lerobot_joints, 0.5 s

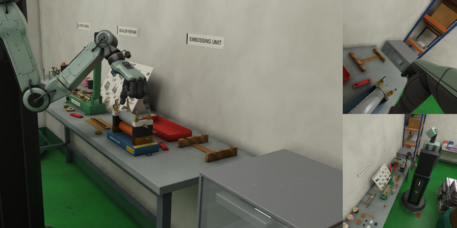R joints -67 7 129 -32 -105 34, 345 381 201, 6 1 -100, 96 27 6, 80, tips 19 -13 148, 20 121 150, 8 52 91, -13 48 80. Torso joints 688. Base. Camera 1542 -279 534, -79 55 -26, 56 83 3
{"j1.pos": -66.9, "j2.pos": 7.4, "j3.pos": 128.7, "j4.pos": -31.7, "j5.pos": -105.5, "j6.pos": 34.0, "grip.pos": 69, "thumb_x.pos": 18.9, "thumb_y.pos": -12.6, "thumb_z.pos": 147.5, "index_x.pos": 20.1, "index_y.pos": 120.9, "index_z.pos": 149.7, "middle_x.pos": 7.9, "middle_y.pos": 51.9, "middle_z.pos": 90.8, "ring_x.pos": -13.3, "ring_y.pos": 48.3, "ring_z.pos": 79.7, "t1.pos": 687.5, "forward.pos": 0.0, "left.pos": 0.0, "turn_left.pos": 0.0}

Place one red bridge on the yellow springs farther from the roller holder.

{"j1.pos": -67.0, "j2.pos": 8.7, "j3.pos": 127.0, "j4.pos": -30.4, "j5.pos": -105.8, "j6.pos": 30.9, "grip.pos": 66, "thumb_x.pos": 19.0, "thumb_y.pos": -6.1, "thumb_z.pos": 148.6, "index_x.pos": 19.0, "index_y.pos": 119.1, "index_z.pos": 149.8, "middle_x.pos": 8.2, "middle_y.pos": 51.6, "middle_z.pos": 90.5, "ring_x.pos": -13.3, "ring_y.pos": 48.3, "ring_z.pos": 79.8, "t1.pos": 687.5, "forward.pos": 0.1, "left.pos": 0.0, "turn_left.pos": 0.0}
